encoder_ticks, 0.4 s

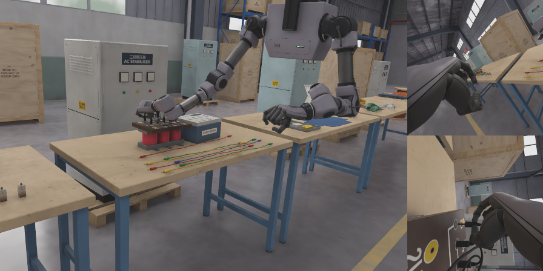R joints 24 18 35 -58 -69 63, 446 -624 170, -49 -58 -65, 57 -78 27, 1, tips 14 34 109, 21 54 110, 5 45 62, -12 44 55, -28 40 51. L joints -3 13 113 63 -51 -45, 510 172 283, 42 -43 -80, -61 52 -60, 10, tips 16 -29 108, 22 -63 109, 5 -44 74, -11 -40 66, -27 -38 59. Torso joints 710. Base. Camera 1579 744 552, -74 -62 -26, -65 76 7
2326,2251,2447,1384,1265,2768,1,14,34,109,21,54,110,5,45,62,-12,44,55,-28,40,51,2016,2199,3328,2763,1469,1534,10,16,-29,108,22,-63,109,5,-44,74,-11,-40,66,-27,-38,59,710,0,0,2048

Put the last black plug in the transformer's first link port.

2340,2255,2406,1374,1285,2789,0,17,42,106,20,46,106,5,45,62,-12,44,55,-28,41,51,2016,2199,3328,2763,1469,1534,10,16,-29,108,22,-63,109,5,-44,75,-11,-40,66,-27,-38,59,710,0,0,2048
